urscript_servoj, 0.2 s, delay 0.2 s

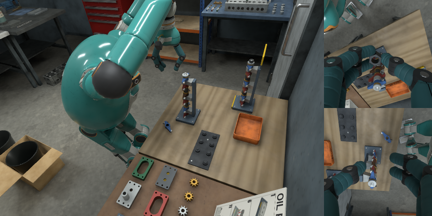R joints 147 81 -76 113 -48 107 84, 355 -194 382, 0 0 -100, -98 22 0, 34, tips 0 -26 146, 12 25 147, -12 25 147. L joints 155 60 -78 114 -41 94 131, 295 57 371, -2 0 -100, 76 65 -1, 7, tips 0 12 145, 12 -12 146, -12 -13 147. Torso joints 405. Base. Camera 431 -844 780, -14 72 -68, 99 9 -10
servoj([2.5655, 1.4054, -1.3301, 1.9665, -0.8396, 1.8718, 1.4655]) # right
rq_move(187) # right
set_thumb([0.000, -0.026, 0.146]) # right
set_index([0.012, 0.025, 0.147]) # right
set_middle([-0.012, 0.025, 0.147]) # right
servoj([2.7105, 1.0513, -1.3683, 1.9971, -0.7203, 1.6468, 2.2869]) # left
rq_move(241) # left
set_thumb([0.000, 0.012, 0.145]) # left
set_index([0.012, -0.012, 0.146]) # left
set_middle([-0.012, -0.013, 0.147]) # left
set_torso([0.405])
set_base([0.000, 0.000, 0.0000])

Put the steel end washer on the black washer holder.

servoj([2.5598, 1.3738, -1.3256, 1.9511, -0.8478, 1.8662, 1.4515]) # right
rq_move(186) # right
servoj([2.7097, 1.0532, -1.3683, 1.9975, -0.7206, 1.6471, 2.2857]) # left
rq_move(255) # left
set_thumb([0.000, 0.005, 0.142]) # left
set_index([0.012, -0.007, 0.144]) # left
set_middle([-0.012, -0.008, 0.145]) # left
